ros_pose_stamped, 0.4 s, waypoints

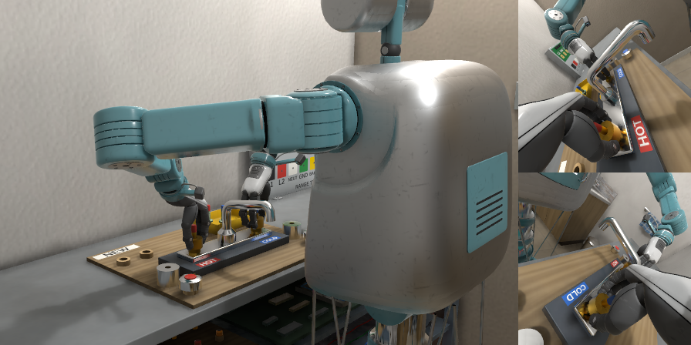R 440 -62 71, 0 0 -100, -20 98 0, 31, tips 15 23 124, 24 69 125, 6 70 125. L 445 143 72, 0 1 -100, -34 94 1, 30, tips 16 -24 124, 24 -69 125, 6 -70 125. Base. Camera -545 1053 546, 64 -73 -23, -75 -66 0
right_pose: {position: {x: 0.4397, y: -0.0616, z: 0.0710}, orientation: {x: -0.103, y: 0.995, z: -0.002, w: 0.001}}
right_gripper: {position: 0.0312}
right_thumb: {thumb_x: 0.0153, thumb_y: 0.0232, thumb_z: 0.1241}
right_index: {index_x: 0.0242, index_y: 0.0690, index_z: 0.1249}
right_middle: {middle_x: 0.0064, middle_y: 0.0698, middle_z: 0.1247}
left_pose: {position: {x: 0.4449, y: 0.1426, z: 0.0716}, orientation: {x: -0.173, y: 0.985, z: 0.003, w: 0.000}}
left_gripper: {position: 0.0304}
left_thumb: {thumb_x: 0.0160, thumb_y: -0.0242, thumb_z: 0.1240}
left_index: {index_x: 0.0237, index_y: -0.0693, index_z: 0.1253}
left_middle: {middle_x: 0.0059, middle_y: -0.0698, middle_z: 0.1248}
base: {forward: 0.0000, left: 0.0000, turn_left: 0.000}

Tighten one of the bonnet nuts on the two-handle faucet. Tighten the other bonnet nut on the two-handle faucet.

right_pose: {position: {x: 0.4398, y: -0.0616, z: 0.0709}, orientation: {x: 0.169, y: 0.986, z: -0.001, w: -0.002}}
right_gripper: {position: 0.0160}
right_thumb: {thumb_x: 0.0161, thumb_y: 0.0325, thumb_z: 0.1221}
right_index: {index_x: 0.0235, index_y: 0.0653, index_z: 0.1240}
right_middle: {middle_x: 0.0061, middle_y: 0.0650, middle_z: 0.1230}
left_pose: {position: {x: 0.4447, y: 0.1419, z: 0.0716}, orientation: {x: 0.101, y: 0.995, z: 0.003, w: 0.001}}
left_gripper: {position: 0.0157}
left_thumb: {thumb_x: 0.0161, thumb_y: -0.0379, thumb_z: 0.1209}
left_index: {index_x: 0.0229, index_y: -0.0635, index_z: 0.1237}
left_middle: {middle_x: 0.0060, middle_y: -0.0632, middle_z: 0.1228}
base: {forward: 0.0001, left: -0.0002, turn_left: 0.000}
